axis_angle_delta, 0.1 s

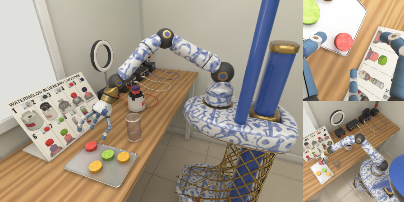R 543 467 94, 22 59 -78, 94 7 32, 108, tips 0 -63 147, 54 31 147, -54 31 147. Base. Camera 2 920 585, 40 -79 -47, -90 -44 -3

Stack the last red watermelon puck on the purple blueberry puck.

position: 0.0 0.1 -0.1; rotation: 0.45 -0.37 -0.81 0.1; gripper: 10.5; thumb: 0.0 0.3 0.0; index: -0.2 -0.1 0.0; middle: 0.2 -0.1 0.0
base: 0.0 0.0 0.0
